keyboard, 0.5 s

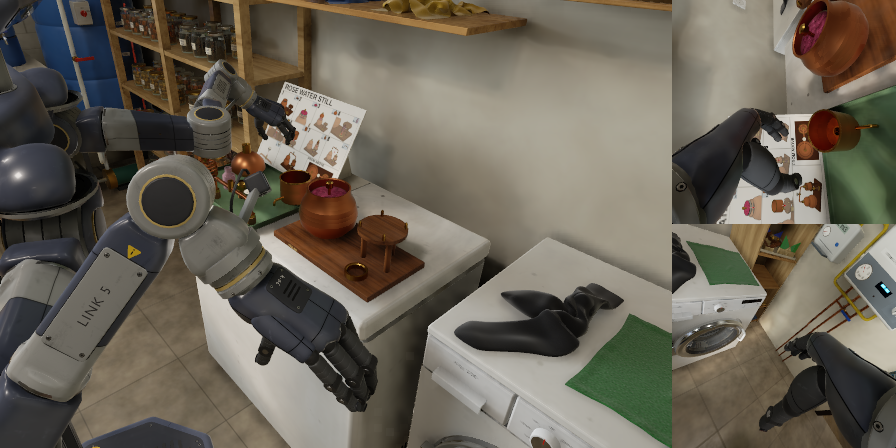R -16 395 340, 4 100 3, 96 -3 -29, 96, tips 15 -12 123, 21 106 124, 4 106 125, -13 107 122, -28 104 102. L -165 508 1299, 14 88 45, -96 1 29, 58, tips 15 -10 125, 23 -84 125, 7 -83 125, -10 -40 66, -21 -39 60. Base. Camera 712, 1 53 85, 100 -2 0

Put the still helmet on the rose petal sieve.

L> a71 f18 w96 i3 q4 l1
